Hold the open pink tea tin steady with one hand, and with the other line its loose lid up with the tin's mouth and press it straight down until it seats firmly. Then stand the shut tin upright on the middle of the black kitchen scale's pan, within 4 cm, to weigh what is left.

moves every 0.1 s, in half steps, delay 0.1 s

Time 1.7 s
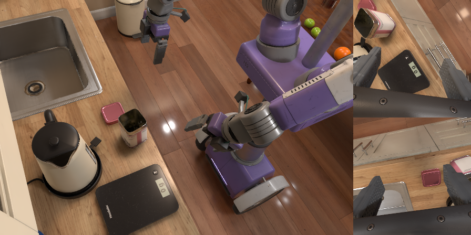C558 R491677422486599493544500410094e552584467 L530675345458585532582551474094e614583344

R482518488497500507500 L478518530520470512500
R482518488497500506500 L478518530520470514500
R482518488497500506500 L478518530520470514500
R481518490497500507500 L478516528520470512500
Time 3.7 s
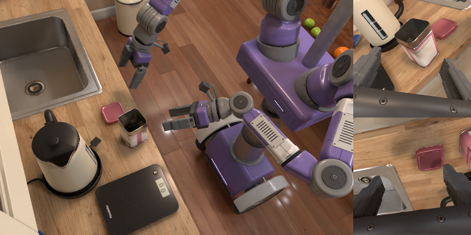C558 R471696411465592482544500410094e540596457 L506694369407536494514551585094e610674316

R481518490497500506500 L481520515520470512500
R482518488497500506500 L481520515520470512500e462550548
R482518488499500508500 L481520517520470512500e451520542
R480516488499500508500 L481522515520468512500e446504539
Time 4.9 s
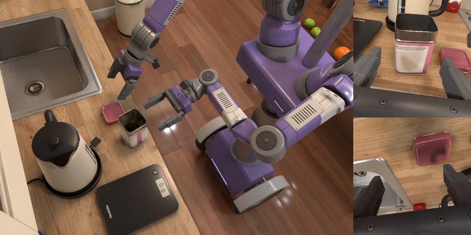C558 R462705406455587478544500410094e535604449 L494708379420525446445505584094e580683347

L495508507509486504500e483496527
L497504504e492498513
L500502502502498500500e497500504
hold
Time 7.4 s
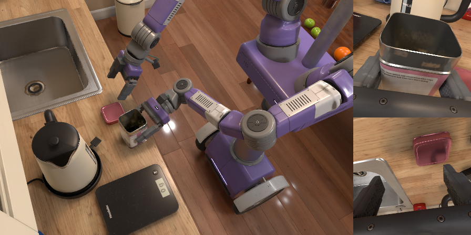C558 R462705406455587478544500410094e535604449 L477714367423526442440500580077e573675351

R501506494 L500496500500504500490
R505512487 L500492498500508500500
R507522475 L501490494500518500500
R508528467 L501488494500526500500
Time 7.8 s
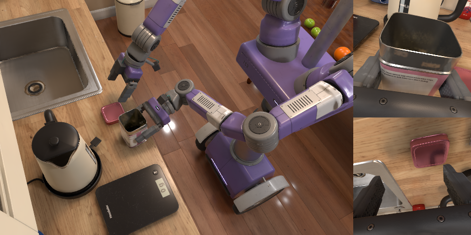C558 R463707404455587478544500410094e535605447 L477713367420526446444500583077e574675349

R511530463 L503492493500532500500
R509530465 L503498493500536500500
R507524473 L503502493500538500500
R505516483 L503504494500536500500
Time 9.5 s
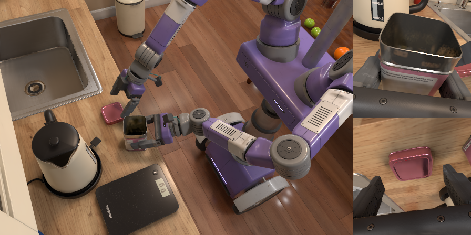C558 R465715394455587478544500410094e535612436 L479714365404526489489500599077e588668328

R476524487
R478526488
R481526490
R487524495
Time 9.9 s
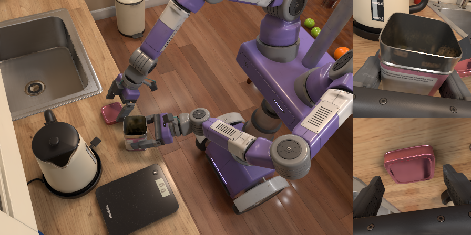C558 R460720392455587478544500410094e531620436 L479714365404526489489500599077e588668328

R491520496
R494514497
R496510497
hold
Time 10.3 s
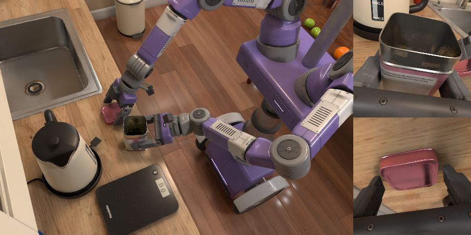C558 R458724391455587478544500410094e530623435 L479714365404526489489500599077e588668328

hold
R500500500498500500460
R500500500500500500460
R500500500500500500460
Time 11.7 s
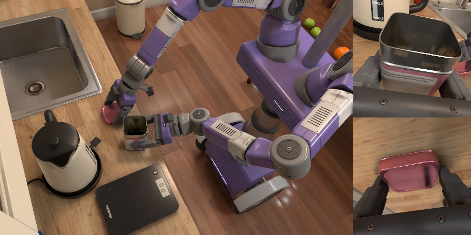C558 R458725391455587478544500410081e530623435 L479714365404526489489500599077e588668328

R498478500
R500466500500496500500
R502458498500488500500
R505452495500478500500
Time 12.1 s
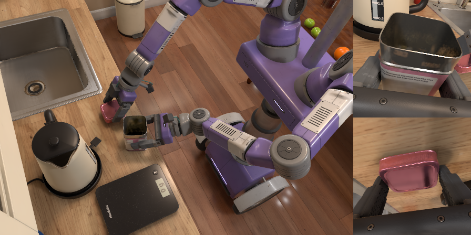C558 R458718391456587476548500412081e531619439 L479714365404526489489500599077e588668328

R506454491500472498500
R508456491500466498500
R508456491500462500500
R508456489498462500500
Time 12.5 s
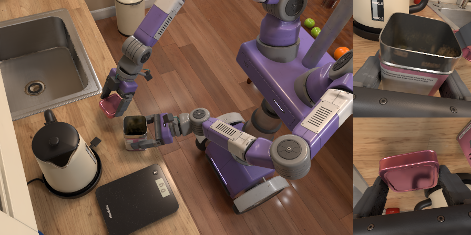C558 R460708389463587466568500427081e529616451 L479714365404526489489500599077e588668328

R508456489498462500500
R508456489500462500500
R510458488500462500500
R516464483500462500500
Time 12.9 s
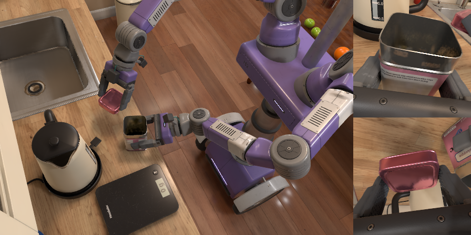C558 R462698386475587457586500449081e527618460 L479714365404526489489500599077e588668328

R521470475500460500500
R529474467500460500500
R534478460500462500500
R539486454500462500500e493522484
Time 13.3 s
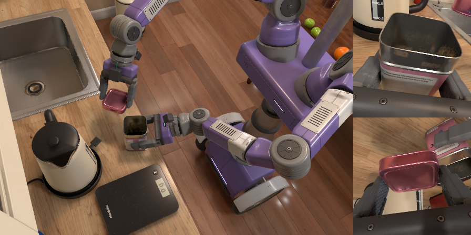C558 R467692381487587452596500473081e526621460 L479714365404526489489500599077e588668328

R544492451500462500500
R544502449500466498500
R545508445500468500500
R539514454500476500500
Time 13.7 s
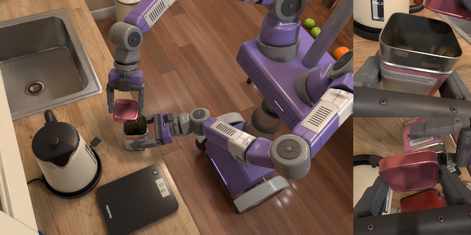C558 R478692369502587450600500504081e525626453 L479714365404526489489500599077e588668328

R529514467498486500500
R518514481498492500500
R508510489
R503506494
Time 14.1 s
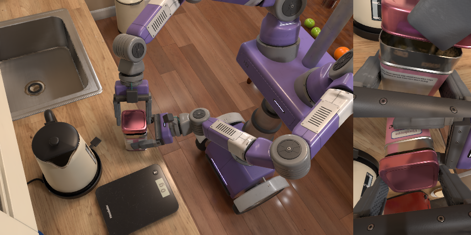C558 R482694364506586450599500511081e525628450 L479714365404526489489500599077e588668328

hold
hold
hold
R500502500502502500500
R502506500
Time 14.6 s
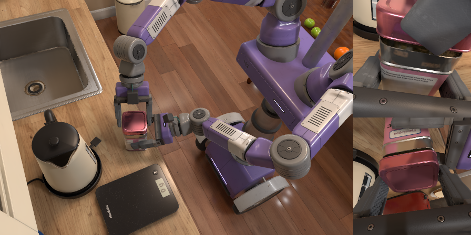C558 R483695363505587450599500510081e525628450 L479714365404526489489500599077e588668328

R502506500
R500506500
R498508500
R498510500
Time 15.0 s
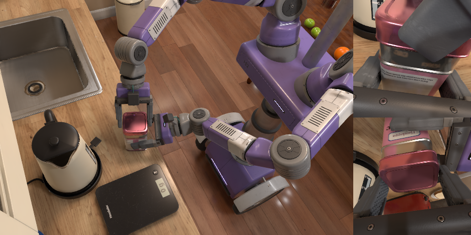C558 R483696363505587451599500510081e525629450 L479714365404526489489500599077e588668328

R500512500
R500512500
R500508500
hold
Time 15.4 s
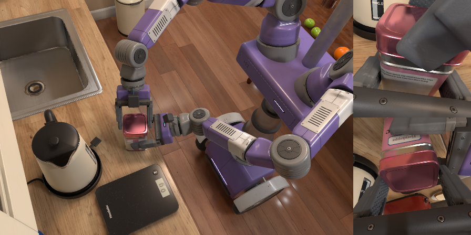C558 R483698363505587451599500510081e525630450 L479714365404526489489500599077e588668328

hold
hold
R498506500
R498514500
R500516500
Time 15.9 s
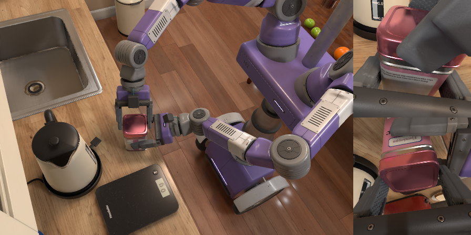C558 R483700363505587451599500510081e525630449 L479714365404526489489500599077e588668328

R500514500
R500518500
R500520500
hold
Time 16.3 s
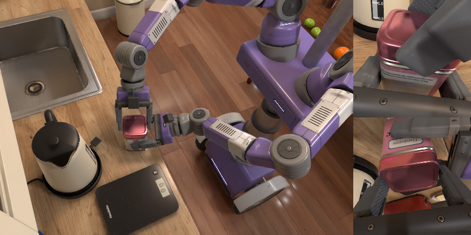C558 R483700363505587450599500510081e524631449 L479714365404526489489500599077e588668328

R500518500
R500512500
R500504500
R500500500
R500496500
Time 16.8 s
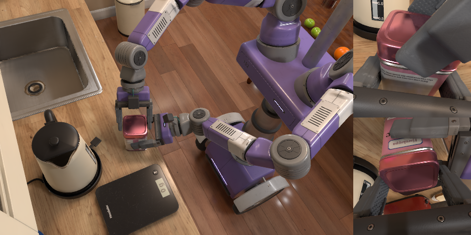C558 R483700363505587450599500510081e524631450 L479714365404526489489500599077e588668328

hold
R500494500
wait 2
R500498500500500500510
hold
R499488504
R500476510500500500508 L500500500
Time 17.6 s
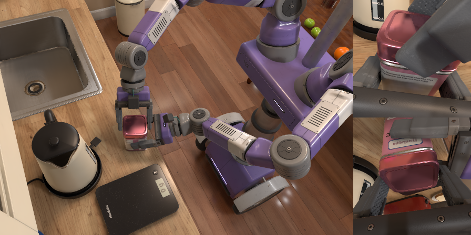C558 R483699363505587450599500510091e525630450 L479714365404526489489500599077e588668328

R500464522 L500492498
R499458538 L501482496
R497460558 L499466486
R498468577 L499460473
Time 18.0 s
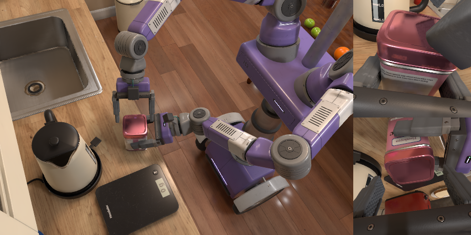C558 R482691369504587450599501510094e525623458 L479711364404526489489500599077e589665326

R498472587 L499468451
R497476589e511478573 L501478429
R498478585e513482570 L500486413
R499482579e515482560 L501492407
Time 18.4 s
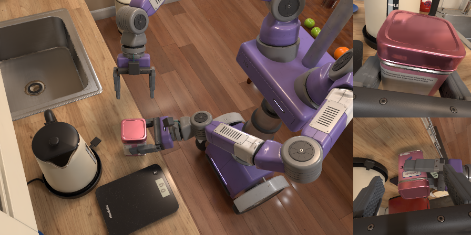C558 R482685388504587450599501510094e528617474 L479705352404526489489500599077e595660320

R499486561e514486543 L500494404
R499490538e509492526 L502496405
R499494518e504496511 L502496405
Re500500502 L501498407
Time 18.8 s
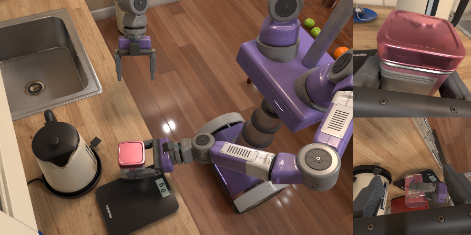C558 R481682400504586450599501510094e531614481 L479704331404526489489500599077e602659316

L500504416
L501508429
L501508451
L500506467
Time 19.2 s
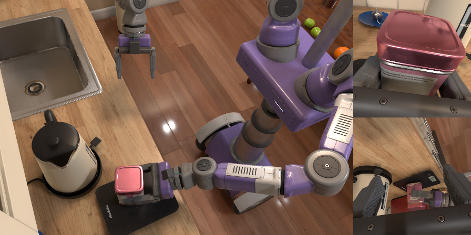C558 R481682400505587450599500510094e530615481 L479705314404526489489500599077e605663315

L499504486
hold
hold
L502506500
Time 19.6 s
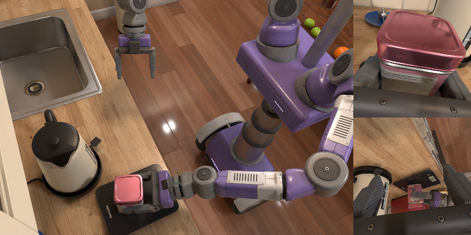C558 R481682400505587450599500510094e530615481 L479706311404526489489500599077e606664315

L502512500
L500516500
L500516500
L500512500
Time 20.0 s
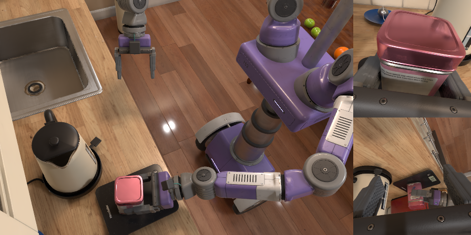C558 R481682400505587450599500510094e530615481 L479709311404526489489500599077e606667315

L500506500500500500517
hold
hold
L500502500
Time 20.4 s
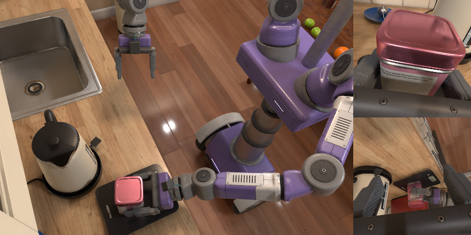C558 R481682400505587450599500510094e530615481 L479710311404526489489500599094e606668316

L502500500
L512498502
L524496502
L542492504
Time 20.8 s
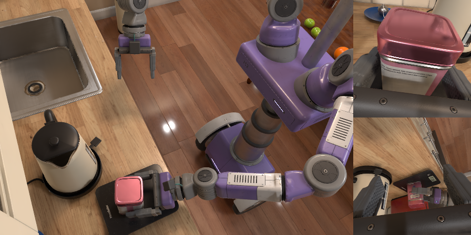C558 R481682400505587450599500510094e530615481 L482709311404526489489500599094e608667314

L560488505
L572482507
L574476508e564466473
L574472508e561460477
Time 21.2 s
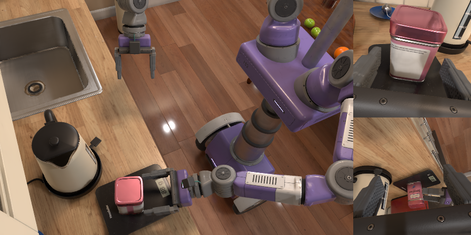C558 R481682400505587450599500510094e530615481 L495706312404526489489500599094e618663310

L570470509
L553474508
L534480504
L514492501
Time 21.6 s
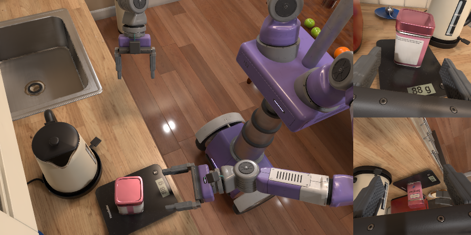C558 R482682400505587450599500510094e530615481 L508700314404526489489500599094e630655306

hold
L500500500
hold
hold
hold
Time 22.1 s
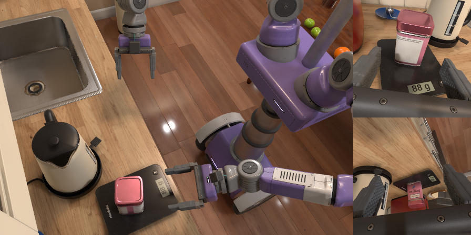C558 R481682400505587450599500510094e530615481 L509700314404526489489500599094e633654305

hold
hold
hold
hold
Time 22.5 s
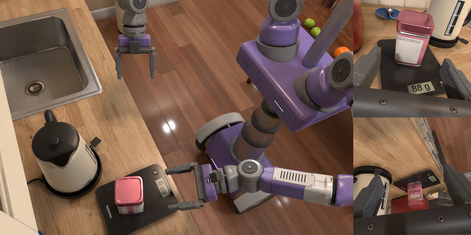C558 R481682400505587450599500510094e530615481 L509700314404526489489500599094e632654305

hold
hold
hold
hold
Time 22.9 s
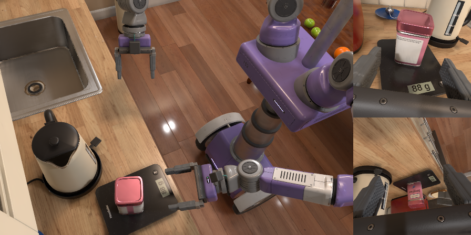C558 R481682400505587450599500510094e530615481 L509700314404526489489500599094e632654305

done
